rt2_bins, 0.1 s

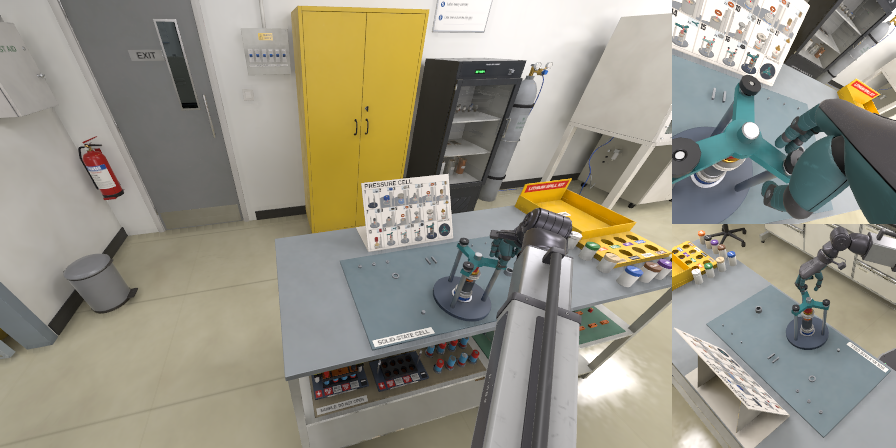R 652 -278 222, 0 0 -100, 97 -24 0, 41, tips 15 20 122, 24 75 123, 8 77 123, -8 31 78, -18 32 69. Base. Camera 42 176 757, 82 4 -57, 5 -100 0

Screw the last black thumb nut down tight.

0 126 118 127 128 128 128 145 128 128 128 128 128 128 128 128 128 128 128 128 128 128 128 128 128 128
